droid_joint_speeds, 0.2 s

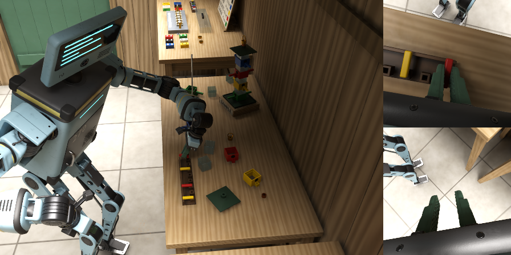R joints 76 98 -55 121 -64 71 -63, 351 -394 975, 5 44 -90, 99 -14 -1, 27. L joints 79 39 -65 88 -94 99 -111, 455 212 816, -37 -17 -91, -40 91 -1, 11. Torso joints 429. Base. Camera 928 -985 1968, -27 74 -61, 94 33 -1

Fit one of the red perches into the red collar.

[0.00, 0.00, 0.00, 0.00, 0.00, 0.00, 0.00, 0.76, 0.13, 0.08, 0.13, 0.18, 0.17, 0.14, 0.32, 1.00, 0.000, 0.000, 0.000, 0.00]
